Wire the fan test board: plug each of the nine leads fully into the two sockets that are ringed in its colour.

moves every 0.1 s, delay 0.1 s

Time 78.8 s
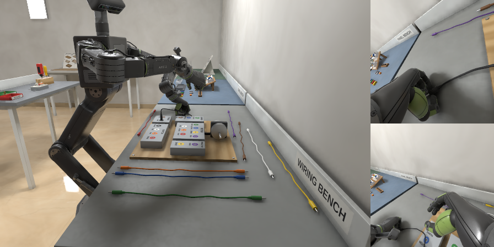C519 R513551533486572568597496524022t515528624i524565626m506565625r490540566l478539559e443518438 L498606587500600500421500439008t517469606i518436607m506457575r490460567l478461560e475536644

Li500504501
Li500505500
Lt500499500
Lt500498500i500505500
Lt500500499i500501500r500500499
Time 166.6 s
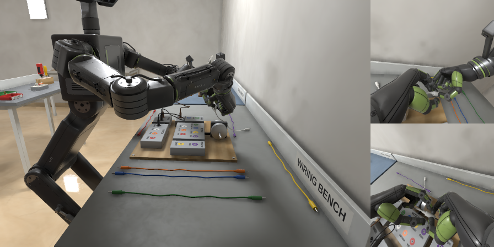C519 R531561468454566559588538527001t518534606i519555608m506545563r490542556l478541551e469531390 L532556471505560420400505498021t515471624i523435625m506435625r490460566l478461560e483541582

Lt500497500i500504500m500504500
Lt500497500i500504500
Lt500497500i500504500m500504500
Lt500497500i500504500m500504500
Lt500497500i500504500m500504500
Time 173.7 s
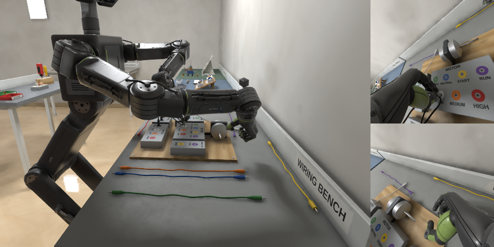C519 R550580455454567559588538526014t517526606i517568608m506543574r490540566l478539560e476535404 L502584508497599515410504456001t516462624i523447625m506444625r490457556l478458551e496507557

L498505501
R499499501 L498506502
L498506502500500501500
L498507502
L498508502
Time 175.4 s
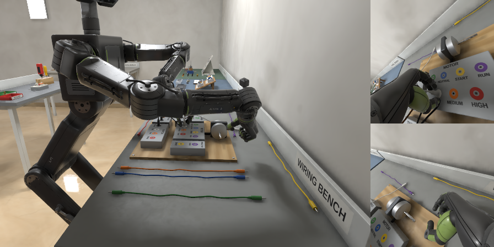C519 R550580455454567559588538526014t517526606i517568608m506543574r490540566l478539560e476535404 L501587508496599515410503456023t515472624i524434625m506434625r490459562l478461557e497510557

Li500501500r500500505l501500502
L500498501r500501505
L500498500l500500501
L500498500
L499498500
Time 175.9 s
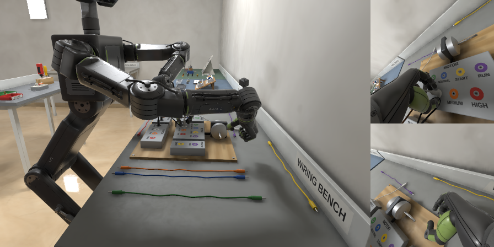C519 R550580455454567559588538526014t517526606i517568608m506543574r490540566l478539560e476535404 L501587508496599515410503456023t515472624i524434625m507435625r490460569l479461559e497510557

L499497500r500500499
L499496500
L499495501r500499498
L500491501r500500499
L500484501r500500499
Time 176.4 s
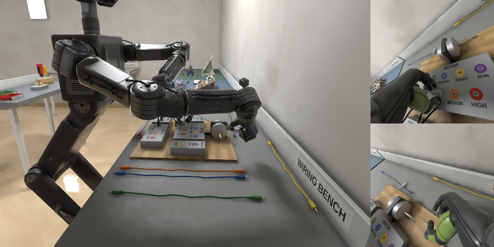C519 R550580455454567559588538526014t517526606i517568608m506543574r490540566l478539560e476536404 L501586507496599515410503456023t515472624i524434625m507435625r490460568l479461559e497509557

L499476501r500500499e498483501
L498470501e497470500
L499468500e496467501
L499470500r500500499e495471501
L499479501e495477500
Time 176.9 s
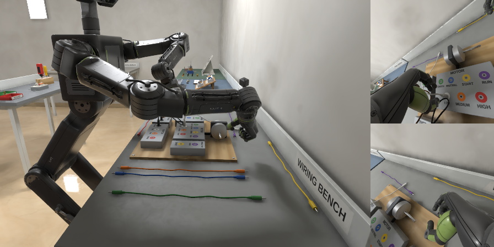C519 R550580455454567559589538527014t517526606i517568608m506543574r490540566l478539560e476535404 L502573507497599515410503456023t515472624i524434625m507435625r490460567l479461559e495497558

L499488501e496483499
L499495501e497489497
hold
hold
hold
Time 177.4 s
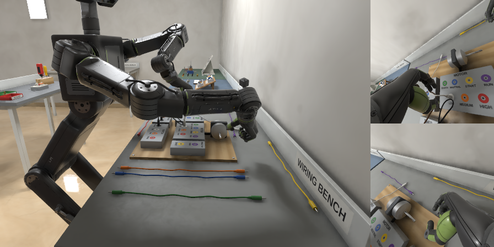C519 R550581455454566559588538527014t517526606i517568608m506543574r490540566l478539560e476536404 L502567507496599515410503456023t515472624i524434625m507435625r490460566l479461559e493489557

B501503500
B504513500
B508526500
B511538500
B514548500
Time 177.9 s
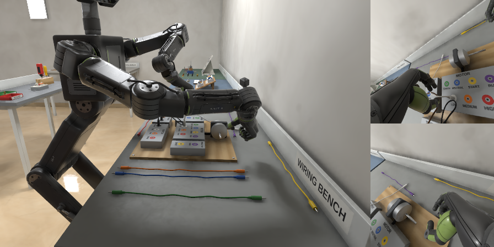C519 R552580459454566559589538527014t517526606i517568608m506543574r490540566l478539560e479535409 L503567511497599516410504456023t515472624i524434625m507435625r490460566l479461559e495489563

B516555500
B517558500
B516557500
B515552500
B513545500
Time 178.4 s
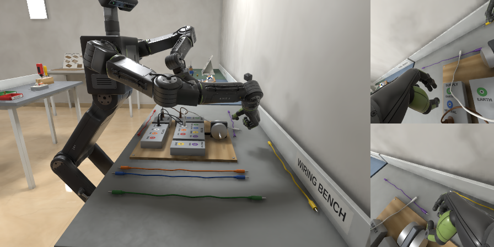C519 R563581490454567558588538526014t517526606i517568608m506543574r490540566l478539560e489535438 L514567542496599515410503456023t515472624i524434625m507435625r490460566l479461559e506489591

B510534500
B506522500
hold
hold
hold
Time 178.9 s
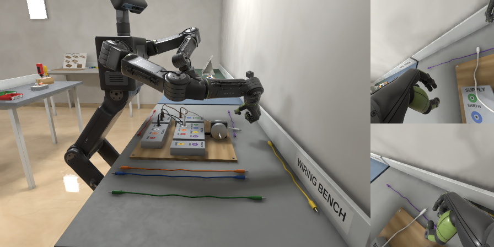C519 R568580506454567558588539526014t517526606i517568608m506543574r490540566l478539560e494536453 L520567558496599514410503456023t515472624i524434625m507435625r490460566l479461559e511489606

hold
hold
hold
hold
hold
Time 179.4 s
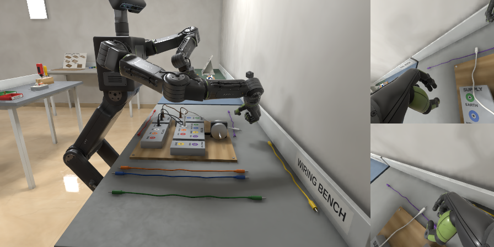C519 R568580505454567559588538526014t517526606i517568608m506543574r490540566l478539560e494536453 L519567557496599515410503456023t515472624i524434625m507435625r490460566l479461559e511489607

hold
hold
R499499502499498498500t500501500 L501497500498500499500
R500500504499495496500t500503499i500497499l501500499 L505495499496501498500
R501500507498492494500t500502500i500498500l501500500 L509491498494501497500
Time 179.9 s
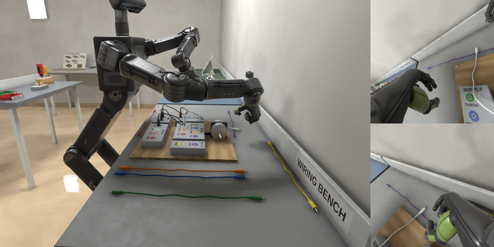C519 R568581505454567558589537527014t517526606i517568608m506543574r490540566l478539560e494536453 L520567556497599514410503456023t515472624i524434625m507435625r490460566l479461559e511489607

R501501509497489491500t501503499i501497499r500500499l500500499 L512489497492501497500
R501502510496487489500t500499501i500500501r500500501l500500501 L514487496490502496500
R501502511496486489500t500502499i500497499m500500499r500500499l500500499 L515487495489502495500
R501501510496486489500t500500501i500501501m500500501r500500501l500500501 L514487495489502495500
R501501510496486489500 L514487495489502495500
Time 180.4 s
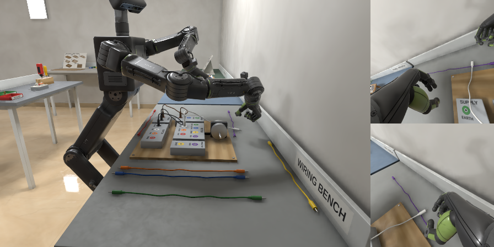C519 R569582509455578544586525544011t517528606i518565607m506543574r490540566l479539559e497535458 L527561553503600498409502458023t515472624i524434625m507435625r490460566l479461559e510488615

R501501510496486488500m500500501 L515486495489502495500
R500501511496486488500 L515486495489502495500
R500502510496486489500 L515487495489502495500e495500515
R500502510496486489500 L515487495489502496500
R500502510496486489500 L515487495489502496500
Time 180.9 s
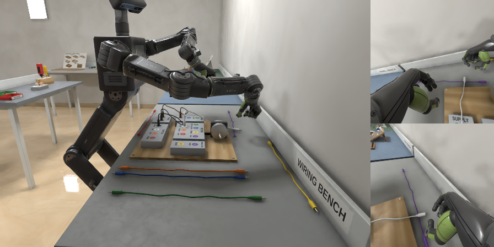C519 R571584513463589527575512565011t517529607i518566608m506543575r490540566l478539560e499535463 L536555549512597478408502461023t515472624i524434625m507435625r490460566l479461559e507488624

R500503509496486489500 L515488494489502495500
R500503508496486489500 L515487494490501495500
R500504508496486489500 L515487495490501495500
R500504508496486488500 L514488494489502495500
R499505507496486488500 L515488494489502495500
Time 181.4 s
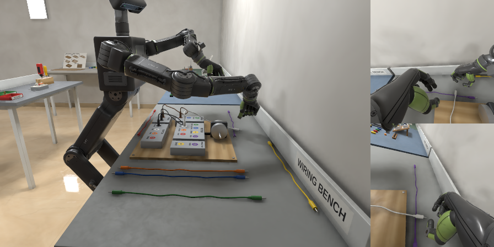C519 R572587518478597512557503582011t517529607i518566608m506543575r490540566l478539560e500536466 L545548545519589459407503464023t515472624i524434625m507435625r490460566l479461559e505491631

R498506506496486489500 L515487494489502495500
R499507505496486490500 L515487494489502496500e497505509
R499509504497488491500e501501504 L514488494489502496500
R498511503498491493500 L513489495491501496500
R498510501499495496500 L509492496493501496500
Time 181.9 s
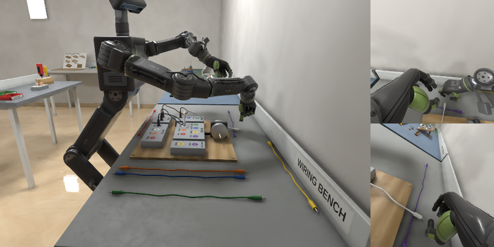C519 R573591520495600502536500593011t517529607i518566608m506543575r490540566l478539560e500537468 L553542542523578442406503467023t515472624i524434625m507435625r490460566l479461559e504494636

R498508501 L506494497495501497500
R499504500
L500498500499500500500
hold
hold
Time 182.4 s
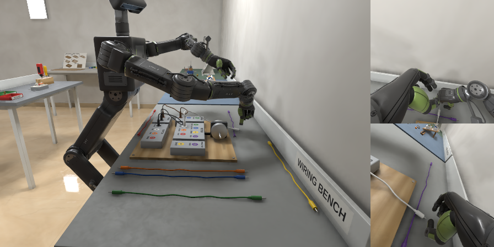C519 R573595521500600500530500595011t517529607i518566608m506543575r490540566l478539560e500539469 L558539540525571435405504468023t515472624i524434625m507435625r490460566l479461559e504497637

R497501500
R495503500
R493507501499499499500
R491511502
R491513502500499500500
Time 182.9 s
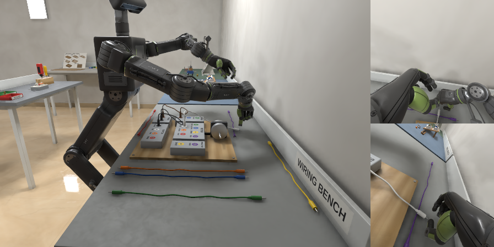C519 R572597521500600500529500596011t517529607i518566608m506543575r490540566l478539560e499540468 L558539540525571435405504468023t515472624i524434625m507435625r490460566l479461559e504497637

R493512501
R495510501
R497508501
R498505501
R498503500
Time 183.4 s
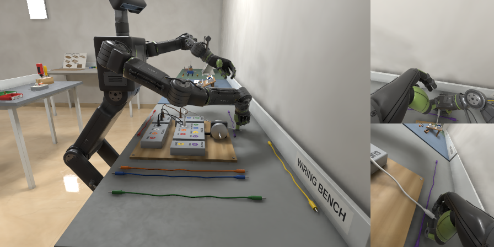C519 R569604522500600500528500596011t517529607i518566608m506543575r490540566l478539560e497544468 L558539540525571435405504468023t515472624i524434625m507435625r490460566l479461559e504497637

hold
hold
hold
Rt500505500i500495500
hold
Ri500495500
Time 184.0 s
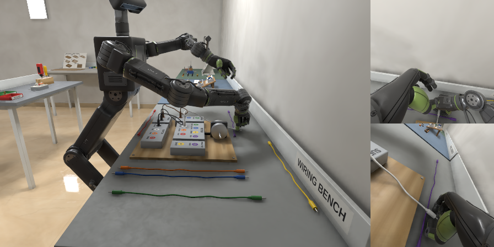C519 R569605522500600500528500596007t517531607i518564608m506543575r490540566l478539560e497544468 L558539540525571435405504468023t515472624i524434625m507435625r490460566l479461559e504497637

Ri501495500
Ri501495500
Rt500501500i501495500
Rt500503500i500499500
Rt500501498i500498498r500500499l501500499
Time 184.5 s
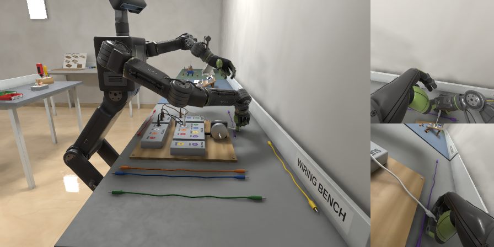C519 R569605522500600500528500596001t517534607i519557609m506543574r490540566l478539560e497544468 L558539540525571435405504468023t515472624i524434625m507435625r490460566l479461559e504497637

Rt501505496i501494496m500500497r500500497l501500498
Rt502508494i502491494l501500497
R499497500m500500497r500500497
R499494500t501510495i501490495m500500497r500500497l501500497
R499488500m500500497r500500497
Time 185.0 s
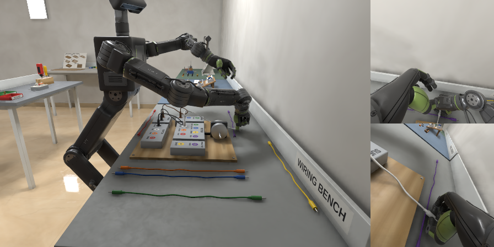C519 R569604522500600500528500596001t518534606i520557607m507543571r490540563l479539557e497544468 L558539540525571435405504468023t515472624i524434625m507435625r490460566l479461559e504497637

R498482500m500500497r500500497l500500498
R497478499499502503500m500500497r500500497l500500498 L498499499
R496475498498504507500 L498499498
R494473497498506510500m500500497r500501497l500501498 L496500493
R492472496497508513500 L492501485
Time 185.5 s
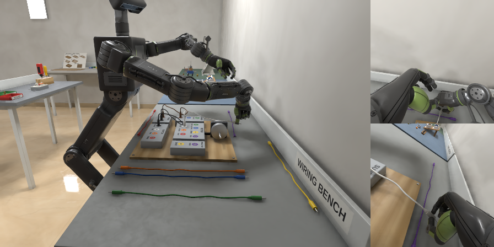C519 R567594521493600498532504595001t518534607i518556608m507543567r490540559l479540554e498540466 L557539539525571435405504468023t515472624i524434625m507435625r490460566l479461559e504497637

R489473494497509515500m500500497l500501498e508480502 L488501476
R487474493497509516500 L485501467
R485476491496509516500m500501498r500501499l500501499 L484502462e514499463
R483478490496509516500 L483502461e512498462
R482479489497509515500 L483502463e510500462
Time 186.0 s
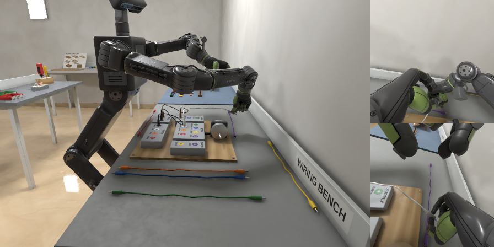C519 R560581517465593495544521587001t518534607i518556608m507544563r490541557l478541551e501531465 L551540523525571435405504468023t515472624i524434625m507435625r490460566l479461559e510497624

R480480490497509515500m500501500r499501499 L482505464e509505463
R480481490496509515500 L482510469e507508466
R480482490496509516500 L483516478e506521476
R480483489497510516500 L486519489e504525486
R480482490497510516500 L490518500e502524497
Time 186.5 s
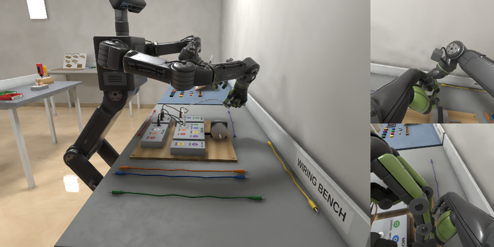C519 R549570511439579498550540577001t518534607i519556608m507545563r490542556l478542551e500526461 L542546507525572435405504468023t515472624i524434625m507435625r490460566l479461559e514501606

R480482490496509515500 L493516507e501527507
R482482491496508514500 L495513509e500522510
R485486493497507513500 L497511509
R489489495499505509500 L498508506
R493493497499502505500 L498503503
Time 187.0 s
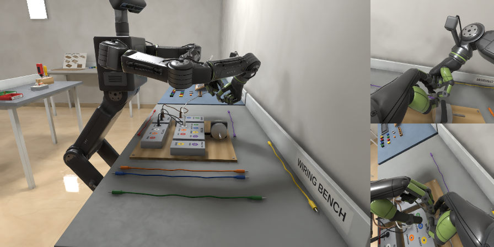C519 R540561506421561505548557566001t518534606i519556608m507545563r490542556l478542551e499525455 L539554510525571435405504468023t515472624i524434625m507435625r490460566l479461559e514512607

hold
hold
R499499501500500500500
hold
L499499501
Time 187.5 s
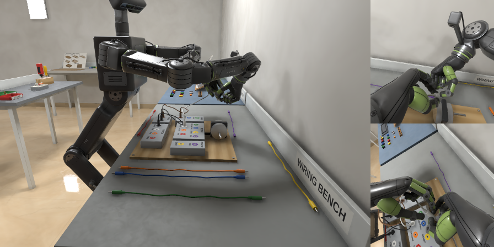C519 R538560505419559505547559565001t518534606i519556608m507545563r490542556l478542551e498524455 L539555510525571435405504468023t515472624i524434625m507435625r490460566l479461559e514513608

hold
R499499501
R499499502
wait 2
L499499501
hold
L499500501497499499500
L498501500495499498500
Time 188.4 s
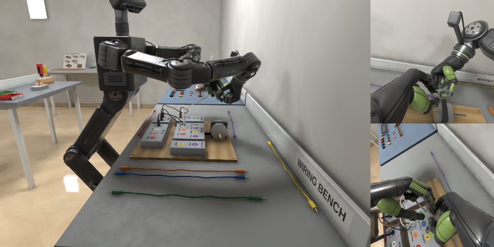C519 R539560506419559506547559565001t518534607i519556608m507545563r490542556l478542551e498524455 L539555510526571434405504468023t515472624i524434625m507435625r490460566l479461559e514513608

L497502500492499496500e498520504
L497502500491498495500e496531505
L497503500492498496500
L497502500493499497500e496521503
hold
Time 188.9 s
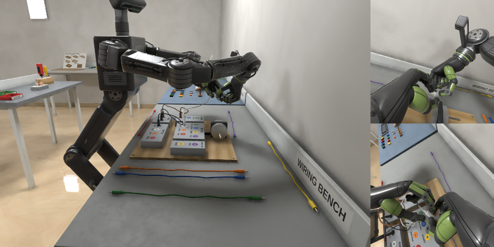C519 R539560506419559506547559565001t518534606i519556608m507545563r490542556l478542551e498524455 L538556510532560426407506464023t515472624i524434625m507435625r490460566l479461559e513523609

Rt500510494r500501500
hold
hold
L499499501t500496500i500505500m500504500
hold
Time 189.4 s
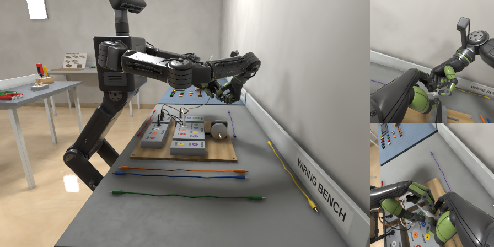C519 R539560506419559506547559565001t518534606i519556608m507545563r490543556l478542551e498524455 L538556509532558425407506464022t515472624i524435625m507435625r490460566l479461559e512526610

Lt500496500i500505500m500504500
Lt500496500i500505500m500505500
Lt500496500i500505500
Lt500496500i500505500m500505500
Lt500501500i500505500m500505500
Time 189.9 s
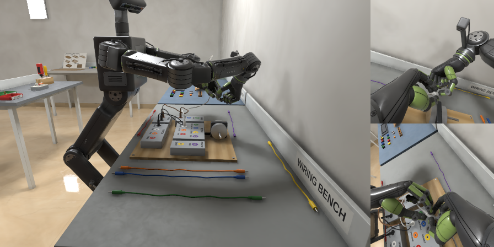C519 R539560506419559506547559565001t518534606i519556608m507545563r490543556l478542551e498524455 L538556510532558425407506464009t515466624i524443626m507441625r490460566l479461559e512526610

Li500505500m500505500
Li500506500m500501500
Lt500499500m500501500
Lt501491498i499504498m499504498r500500499
Lt501484496i497506497m499508497r500500497l500500497
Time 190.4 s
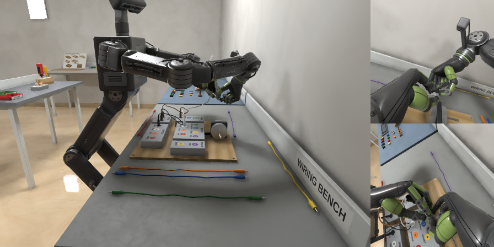C519 R539560506419559506547559565001t517534606i519556608m507545563r490543556l478542551e498524455 L538556510532558425407506464006t515468625i525449626m507445626r490460566l479461559e512526610

Li498506497l501500497
Lr500500497
Lr500500497l501499498
Lt501486496i498506498l501499498
Lr500500497l500500498
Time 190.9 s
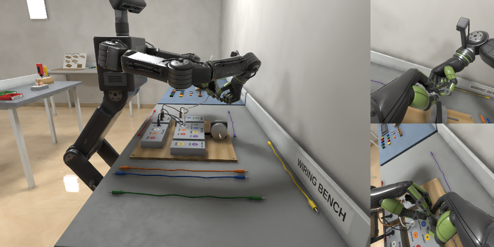C519 R539560506419559506547559565001t518534606i519556608m507545563r490543556l478542551e498524455 L538556510532558425407506464002t515464624i524450625m506445626r490460562l479460556e512526610

Li498506498m500508497r500500497l500500498
hold
Lt501486495i498507497r500499498l500499498
hold
Rt500506497i501494497
Rt500501500i500499500 Lm499509496r499499499l500499499
